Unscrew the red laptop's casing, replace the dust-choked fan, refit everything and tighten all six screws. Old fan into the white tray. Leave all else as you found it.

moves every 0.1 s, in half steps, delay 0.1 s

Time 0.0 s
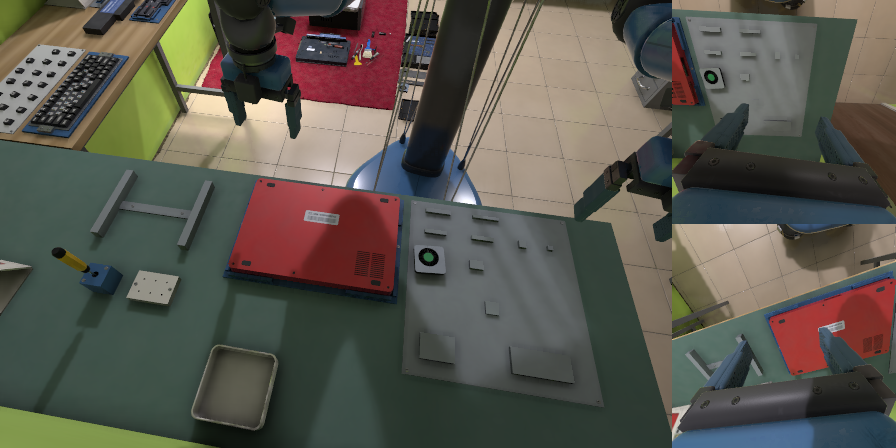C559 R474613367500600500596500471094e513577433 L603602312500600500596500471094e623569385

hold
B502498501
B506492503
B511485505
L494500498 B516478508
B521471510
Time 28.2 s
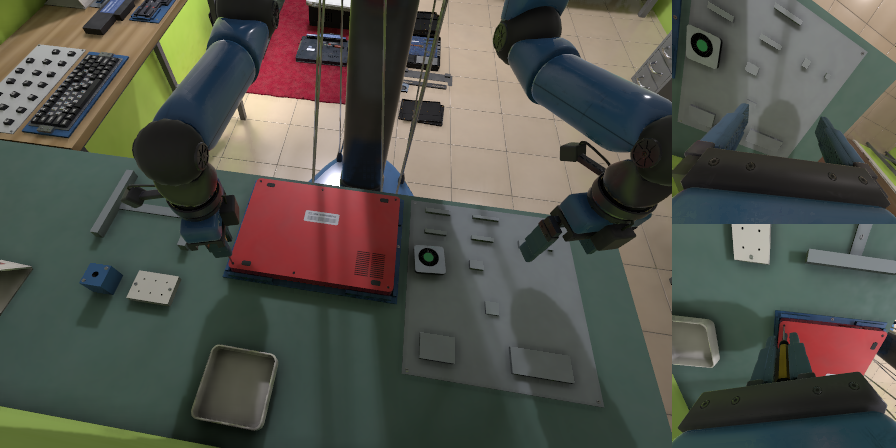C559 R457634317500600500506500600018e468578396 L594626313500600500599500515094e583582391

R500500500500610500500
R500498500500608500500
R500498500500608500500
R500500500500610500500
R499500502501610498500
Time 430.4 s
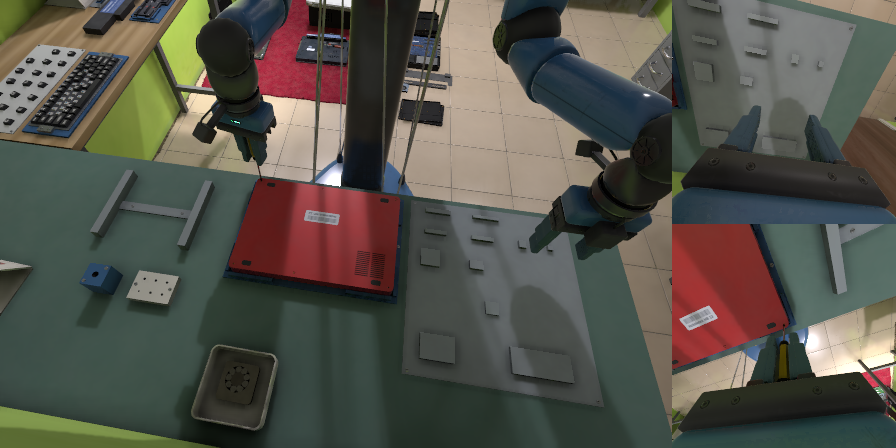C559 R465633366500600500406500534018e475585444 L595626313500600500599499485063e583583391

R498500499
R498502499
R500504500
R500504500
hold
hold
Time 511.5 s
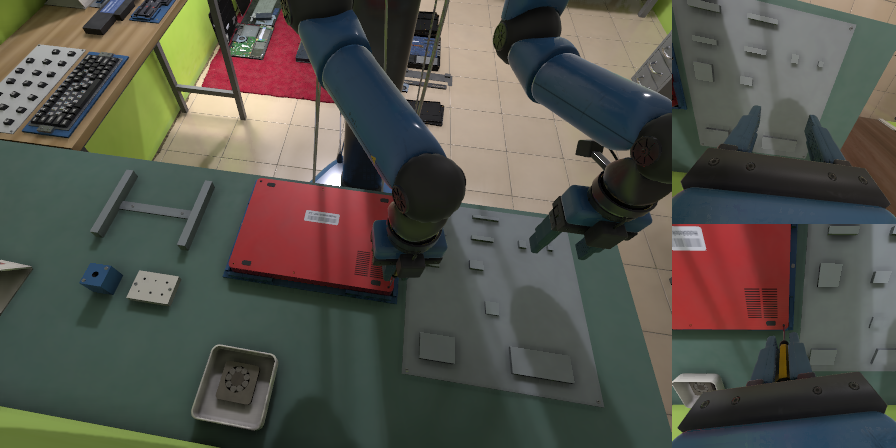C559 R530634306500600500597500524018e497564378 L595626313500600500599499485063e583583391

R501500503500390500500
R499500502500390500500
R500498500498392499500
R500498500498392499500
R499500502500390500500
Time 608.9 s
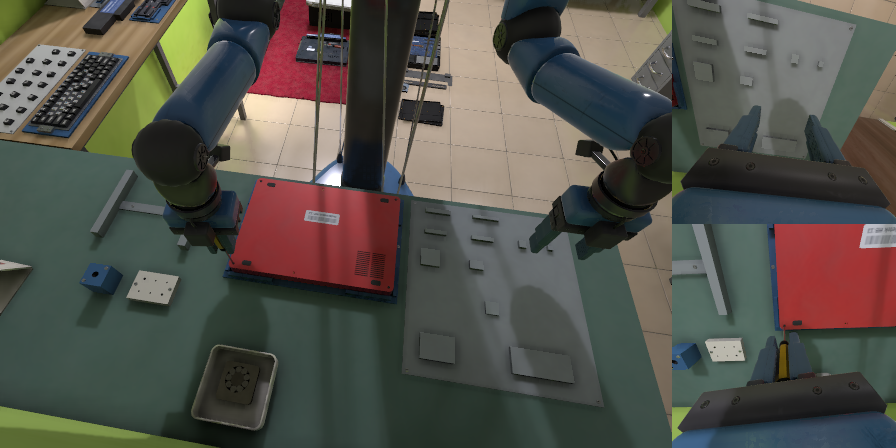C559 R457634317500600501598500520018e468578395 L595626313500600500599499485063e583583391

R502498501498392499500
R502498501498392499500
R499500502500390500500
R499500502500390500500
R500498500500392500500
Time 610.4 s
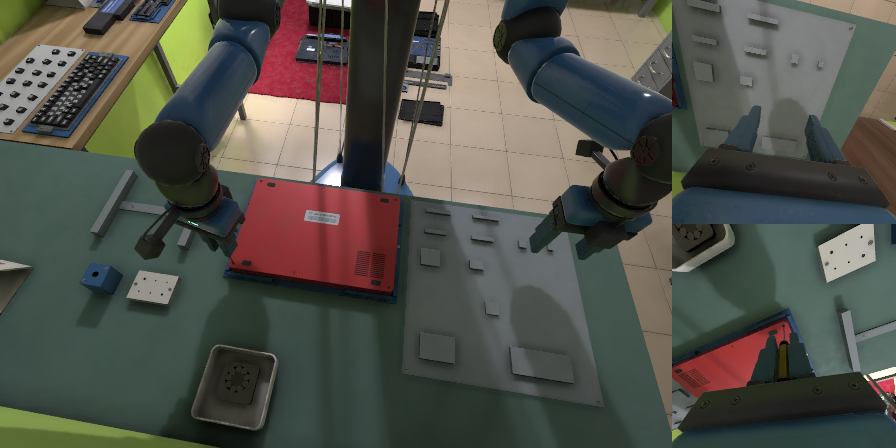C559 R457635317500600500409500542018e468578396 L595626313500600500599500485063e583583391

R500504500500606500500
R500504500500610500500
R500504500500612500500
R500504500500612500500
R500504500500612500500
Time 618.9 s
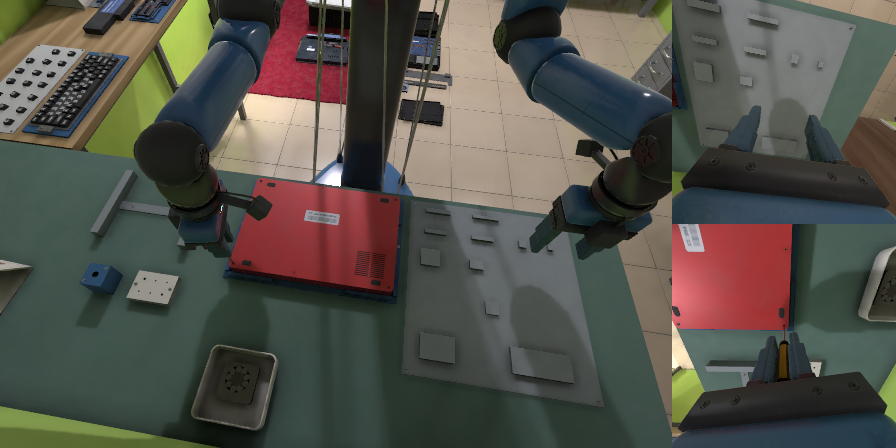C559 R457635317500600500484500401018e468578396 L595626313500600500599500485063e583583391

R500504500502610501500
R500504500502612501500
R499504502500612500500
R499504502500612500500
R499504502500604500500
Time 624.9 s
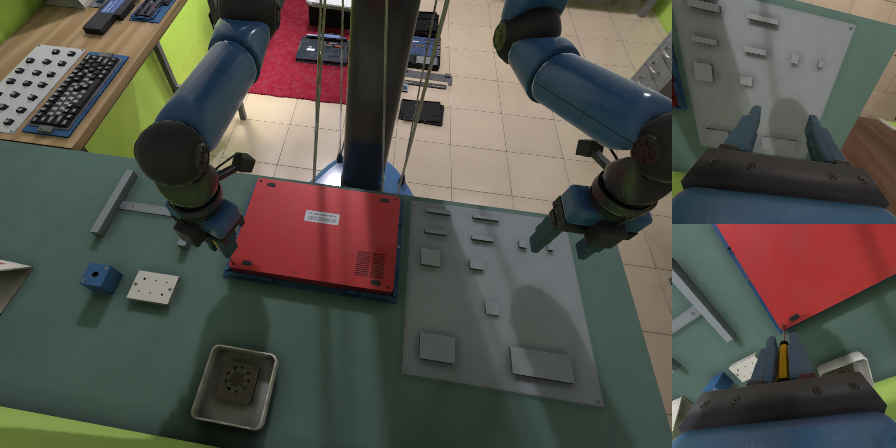C559 R457635317500600500584499445018e468578396 L595626313500600500599500485063e583583391

R500504500502612501500
R500504500500612500500
R499504502500612500500
R499504502500612500500
R499504502500610500500
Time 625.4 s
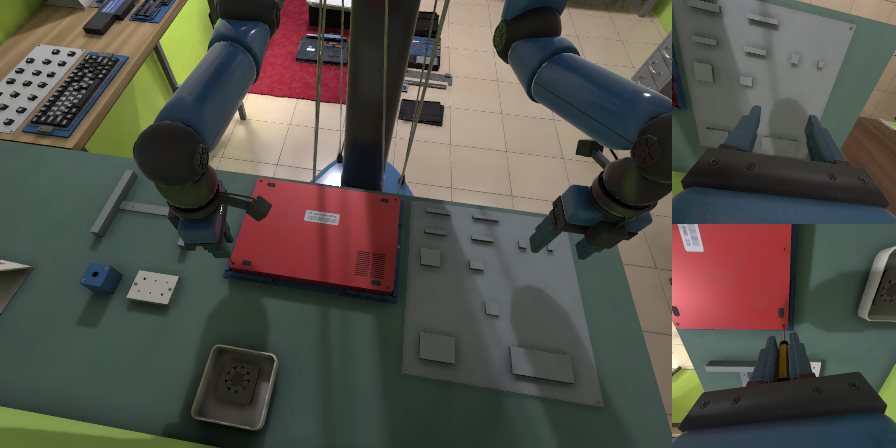C559 R457635317500600500484500401018e468578396 L595626313500600500599500485063e583583391

R499504502500610500500
R499504502502610501500
R499504502502610501500
R499504502500610500500
R501504503500604500500
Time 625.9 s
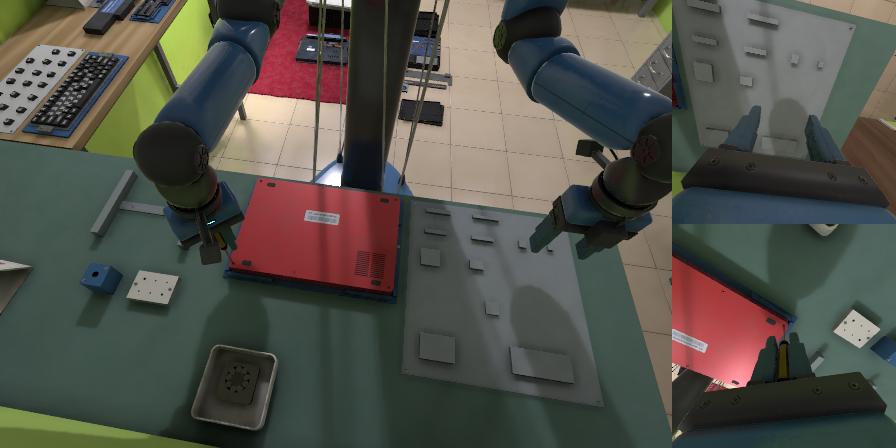C559 R457635317500600500411500455018e468578396 L595626313500600500599500485063e583583391

R500504500500564500500
R500504500500522500500
hold
hold
R500498500
R500494500500492500500
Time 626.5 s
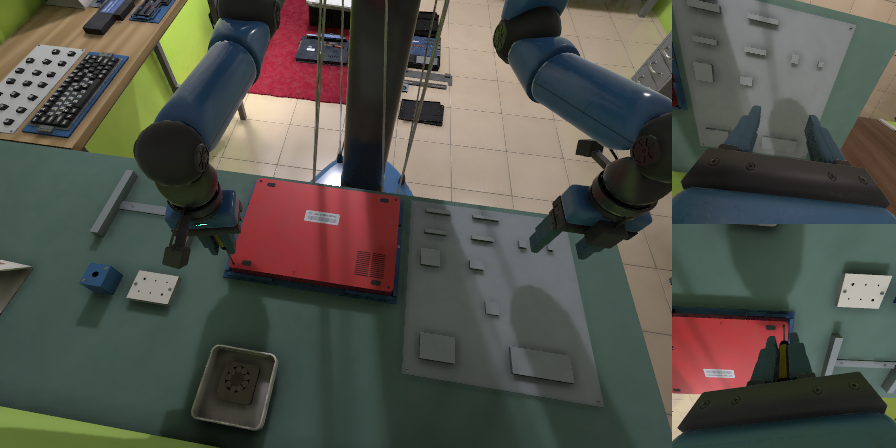C559 R457635317500600500400500492018e468578396 L595626313500600500599500485063e583583391

R500494500500454500500
R500498500500412500500
R500498500500394500500
R500498500500392500500
R500498500500392500500
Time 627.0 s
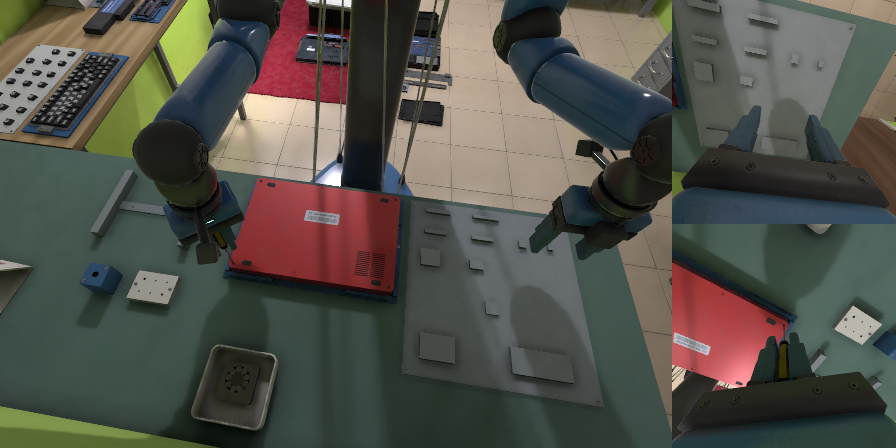C559 R457634317500600500426500433018e468578396 L595626313500600500599499485063e583583391

R500500500500390500500
R500500500500390500500
R500500500501390498500
R500500500501392498500
R500500500500392500500
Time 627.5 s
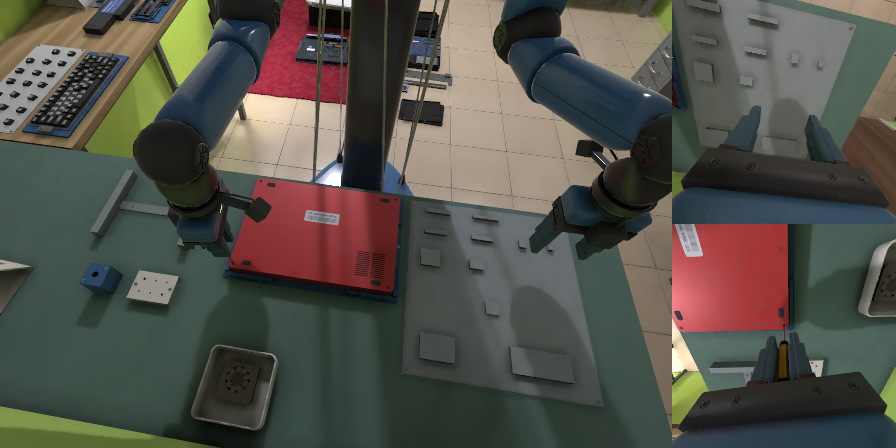C559 R457634317500600500521500402018e468578396 L595626313500600500599499485063e583583391

R500500500500390500500
R500500500500398500500
R500504500500438500500
R499506502500486500500
R499504502500542500500
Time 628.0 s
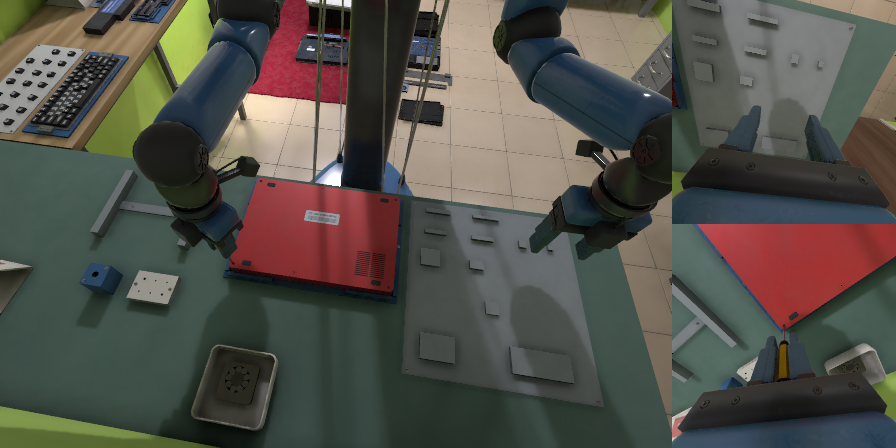C559 R457635317500600500584500446018e468578395 L595626313500600500599499485063e583583391

R499504502500588500500
R499504502500608500500
R499504502500610500500
R499504502500610500500
R501504503502612501500
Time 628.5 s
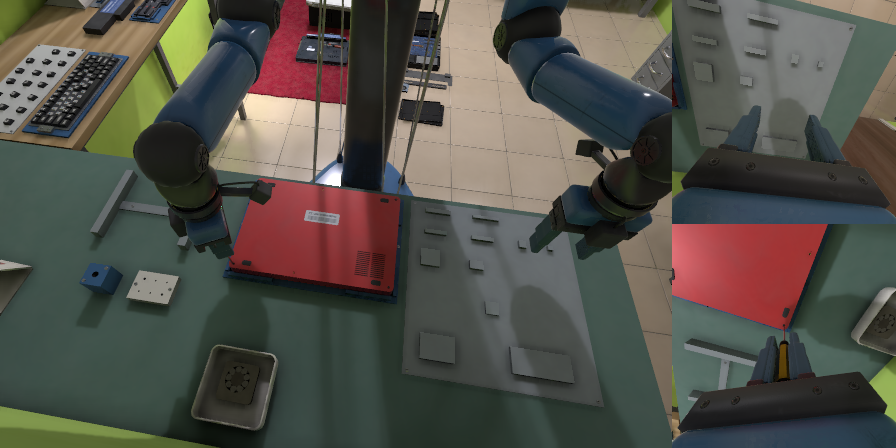C559 R457635317500600500516500401018e468578396 L595626313500600500599500485063e583583391

R501504503502612501500
R500504500500610500500
R500504500500610500500
R499504502500610500500
R501504503500610500500
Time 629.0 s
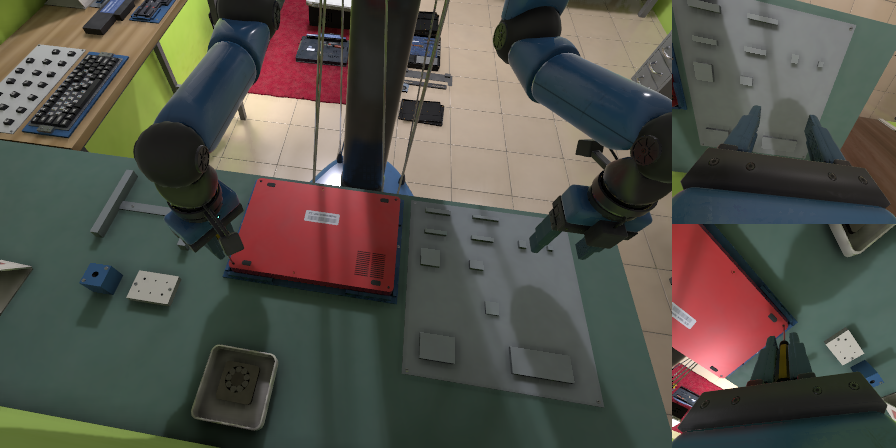C559 R457635317500600500422500437018e468578396 L595626313500600500599500485063e583583391

R501504503500604500500
R500504500500564500500
R500504500500522500500
hold
hold
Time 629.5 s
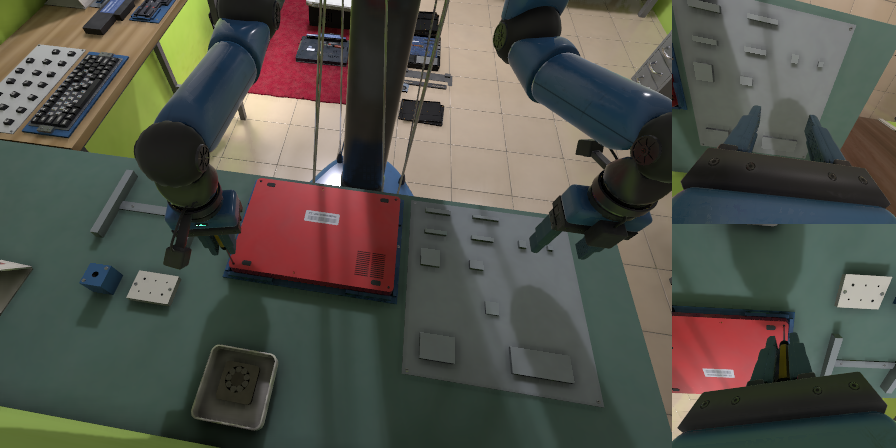C559 R457635317500600500400500492018e468578396 L595626314500600500599500485063e583583391

R500500500
R500496500
R500490500
R496484499500496500500
R482480497500476500500
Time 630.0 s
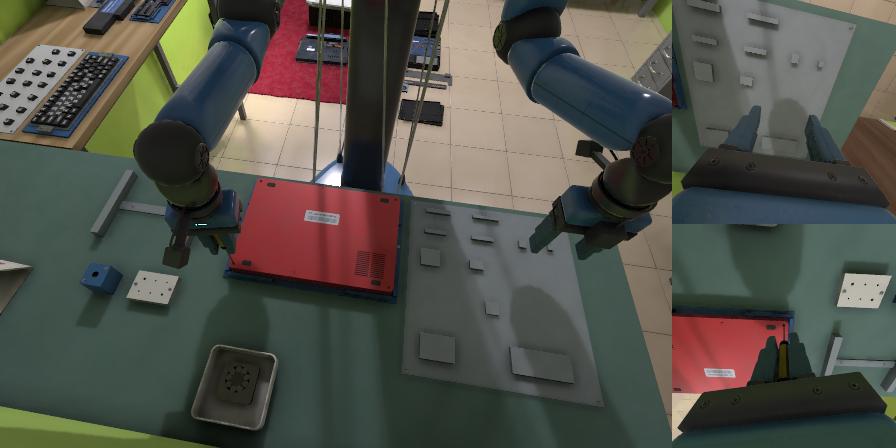C559 R457634317500600500400500492018e468578396 L595626313500600500599499485063e583583391

R464478494500452500500
R445486491500434500500
R431496490500426500500
R427500488500424500500
R427500488500422500500
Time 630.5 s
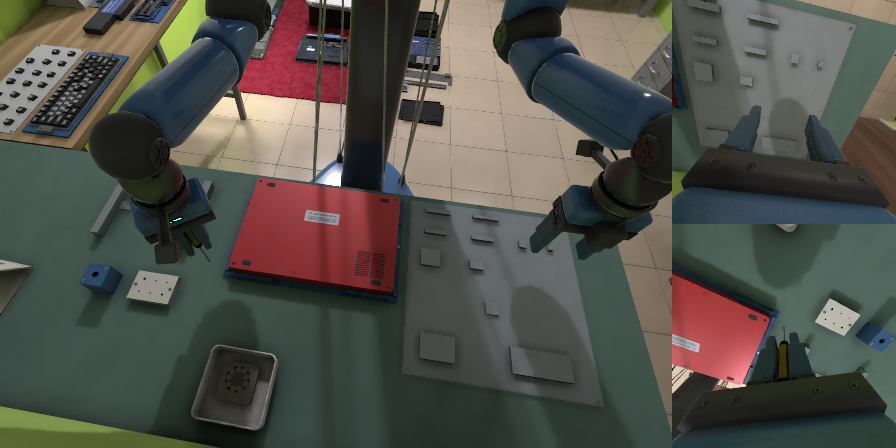C559 R444630314500600500419500442018e462576391 L595626313500600500599500485063e583583391

R427498488500422500500
R426500490500422500500
R426506490499422502500
R429510489499424502500
R442510490500436500500
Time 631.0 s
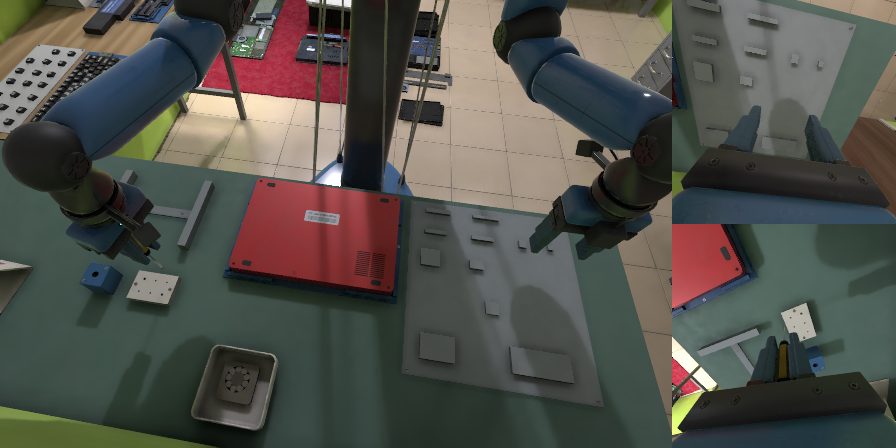C559 R423631311500600500480500402018e453570384 L595626313500600500599500485063e583583391

R455508493500450500500
R475504497500472500500
R494500500500490500500
R500498500
hold
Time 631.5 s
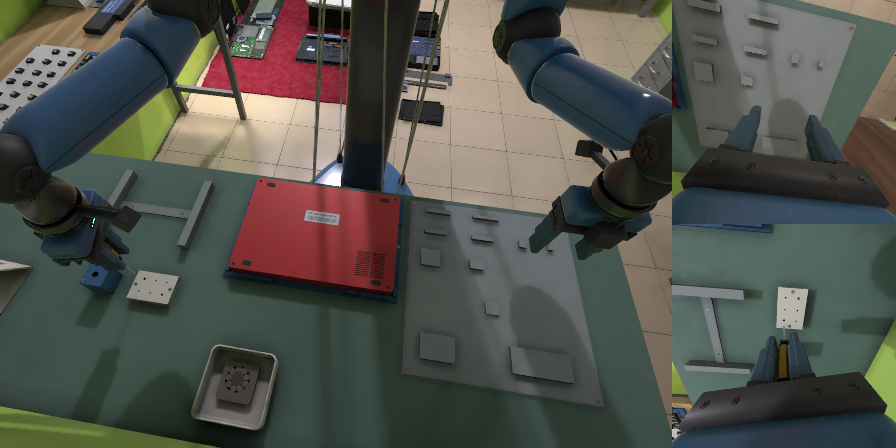C559 R415633310500600501511501401018e449567381 L595626313500600500599499485063e583583391

hold
hold
R504512500
R509522499
R506518500
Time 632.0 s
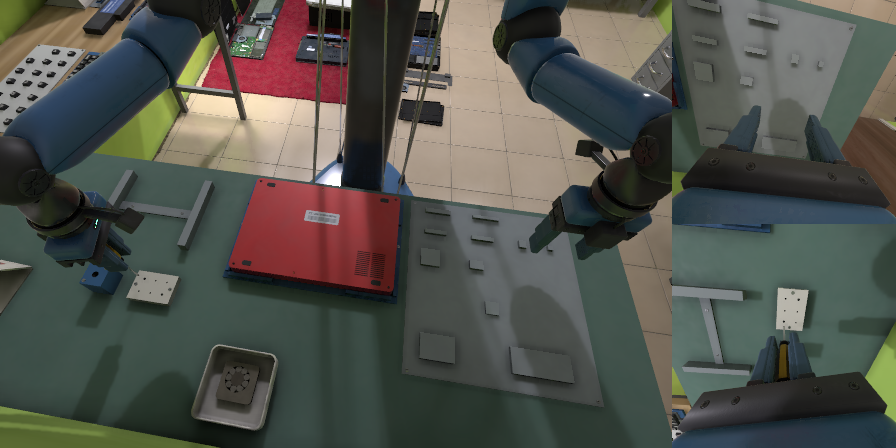C559 R416636310500600501511501401018e450567381 L595626313500600500599499485063e583583391

R502510501
R502506501
R500506500
R500504500
R500502500
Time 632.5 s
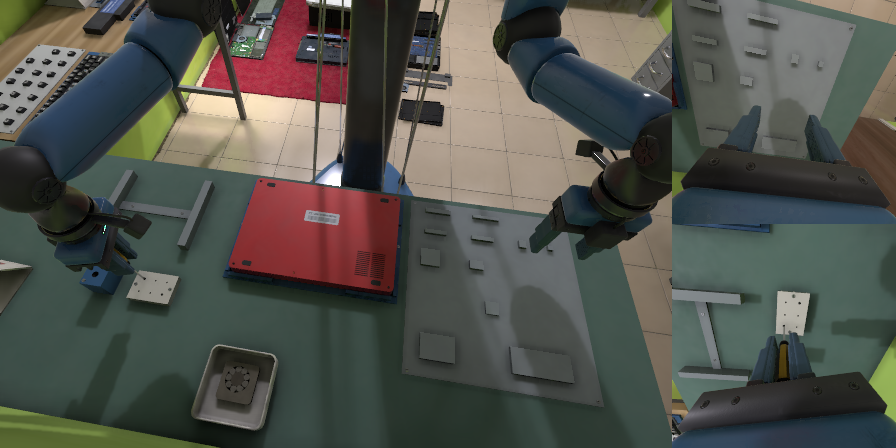C559 R416638310500600501511501401018e450567381 L595626313500600500599499485063e583583391

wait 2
R500498500
R499494502
R499488502
R500484500
R498482499
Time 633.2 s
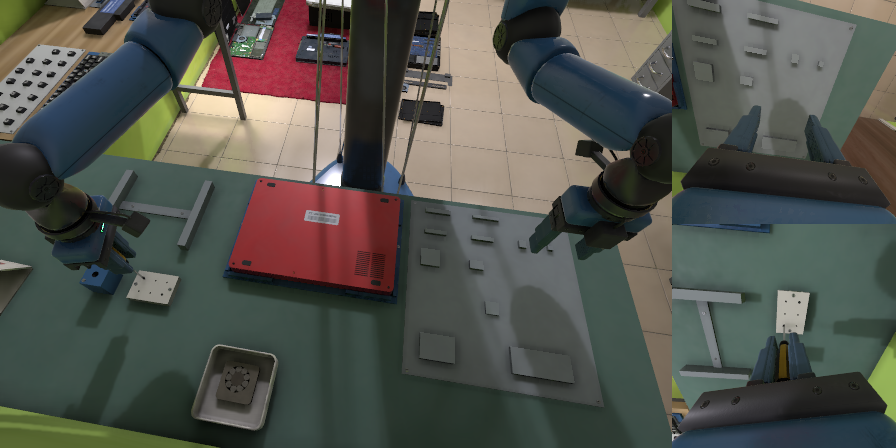C559 R416636310500600501511501401018e450567381 L595626313500600500599499485063e583583391

R494482500
R496488500
hold
R500498500
hold
R500496500500496500500
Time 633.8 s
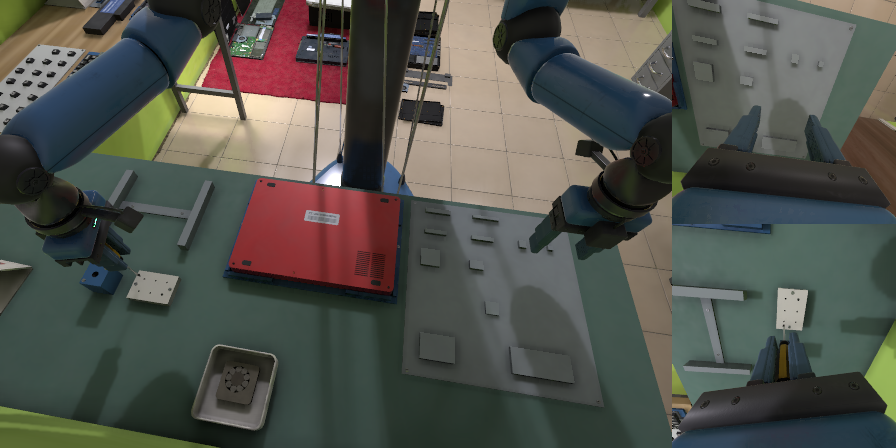C559 R416633310500600501511501401018e450567381 L595626313500600500599499485063e583583391

R507484505500476500500
R513474510498452499500
R524476516500438500500
R534482522500430500500
R543490526500426500500
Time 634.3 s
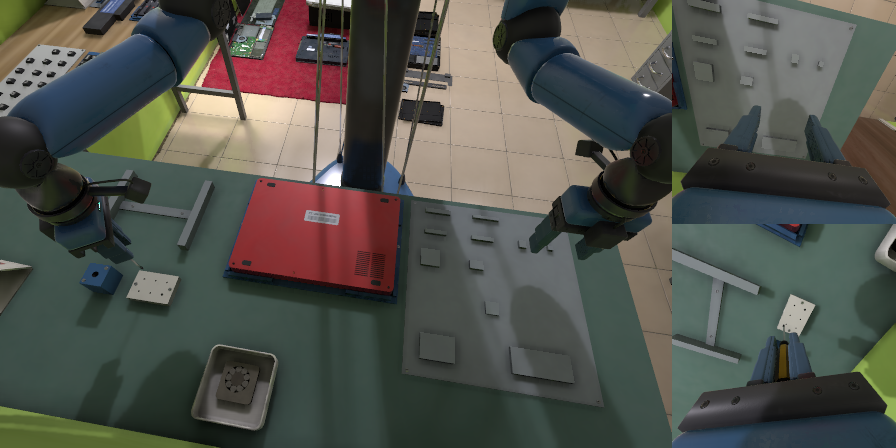C559 R421628313500600500553500415018e453571386 L595626313500600500599499485063e583583391

R546498529500424500500
R546500529500424500500
R546500529501426498500
R549500528501426498500
R548500530500424500500
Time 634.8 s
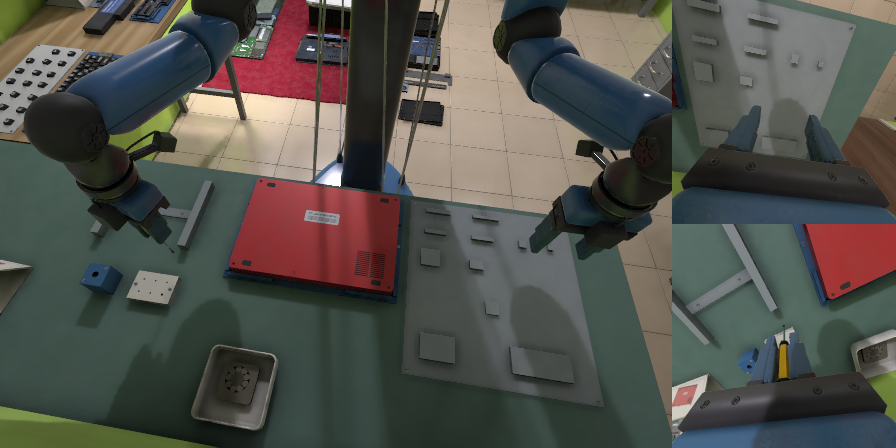C559 R432628320500600500594500465018e459576394 L595626313500600500599499485063e583583391

R548500530500424500500
R548500530500426500500
R548500530500424500500
R546500529500424500500
R546500529502426501500
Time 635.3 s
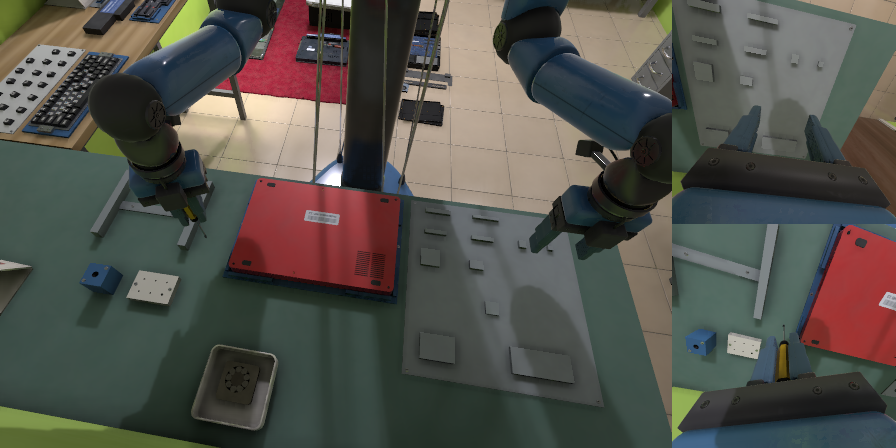C559 R446628328500600499593500536018e466581404 L595626313500600500599499485063e583583391

R548500530502426501500
R548500530501424498500
R548500530501424498500
R546500529500426500500
R546500529500426500500
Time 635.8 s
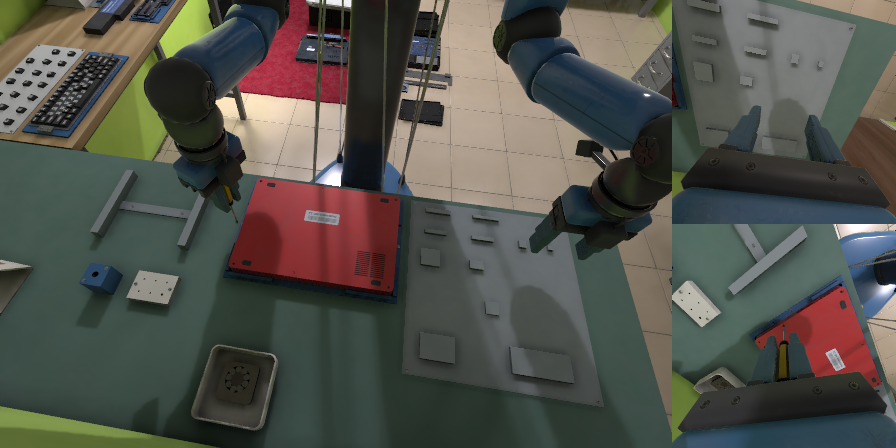C559 R459628337500600500546500589018e470584413 L595626313500600500599499485063e583583391

R548500530501426498500
R548500530501424498500
R546500529500424500500
R546500529500426500500
R548500530500426500500
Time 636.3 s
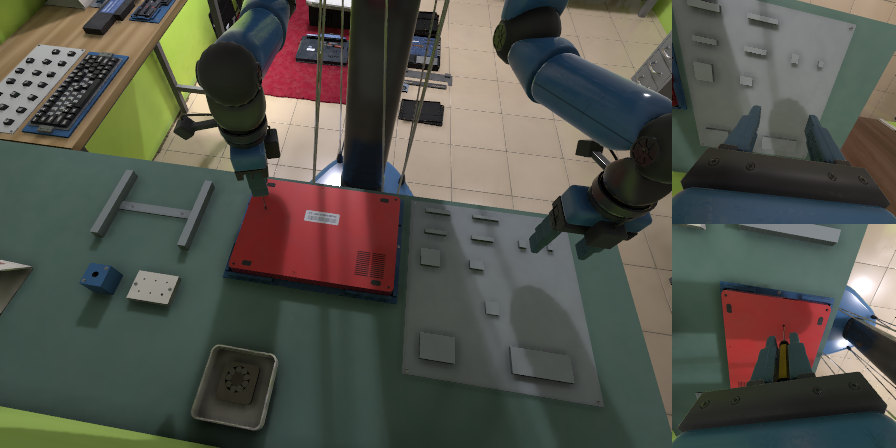C559 R472628345499600500476500597018e473585422 L595626313500600500599499485063e583583391

R549500528501426498500
R548500530501426498500
R546500529500424500500
R546502529500424500500
R547502528501426498500
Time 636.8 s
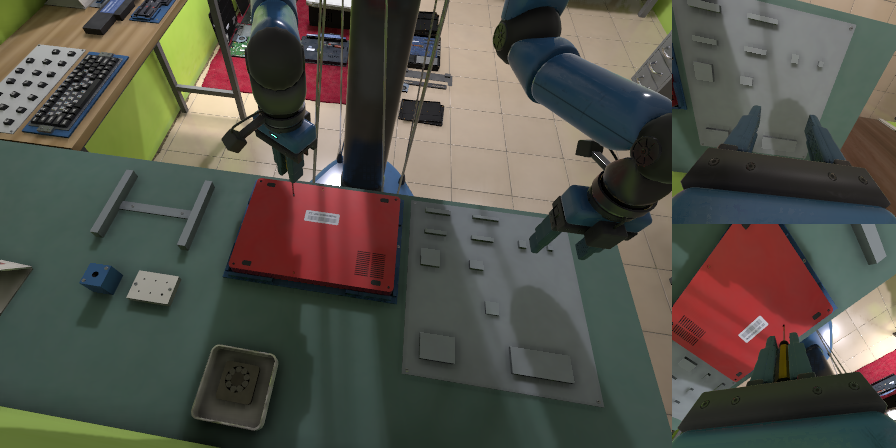C559 R486628354499600500414499550018e473586431 L595626313500600500599499485063e583583391

R548504530501426498500
R546506529501428498500
R538508524500438500500
R529506518500452500500
R515502510501474498500
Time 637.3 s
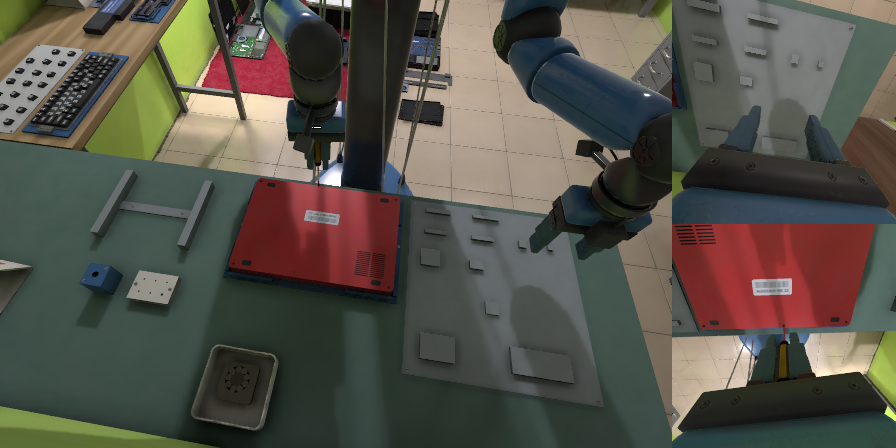C559 R498630361499600500400499491018e472586435 L595626313500600500599499485063e583583391

hold
R500500500
hold
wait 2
R501504496
R500510494
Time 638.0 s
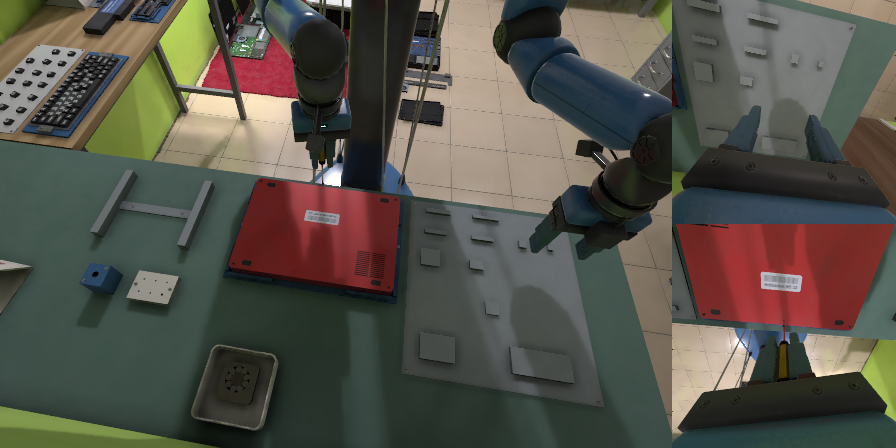C559 R498630361500600500401500488018e472586435 L595626313500600500599499485063e583583391

R500510496
R501508498
R500506500
R500504500
R500504500
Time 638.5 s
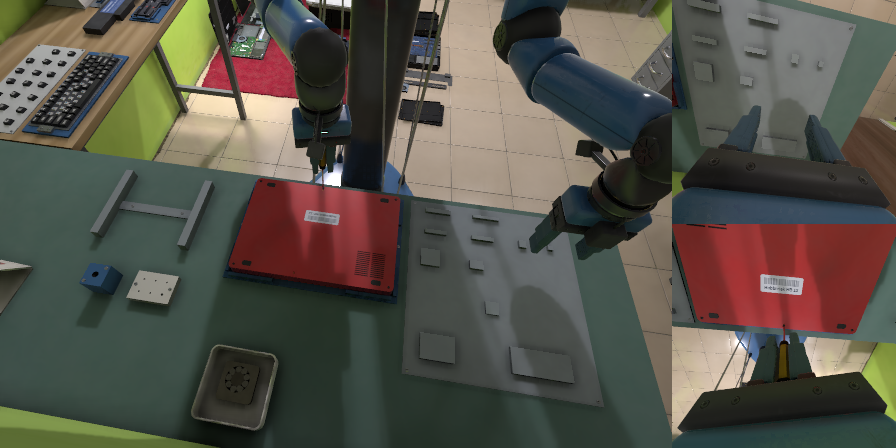C559 R498633360500600500401500488018e472586435 L595626313500600500599499485063e583583391

R500504500
hold
R500502500
R500502500
hold
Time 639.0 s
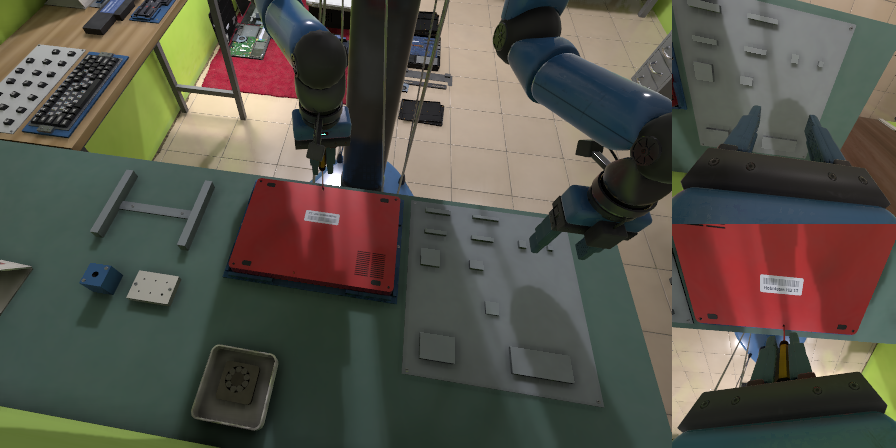C559 R498634360500600500401500488018e472586435 L595626313500600500599499485063e583582391

hold
R500500500
R500496500
hold
R502496501
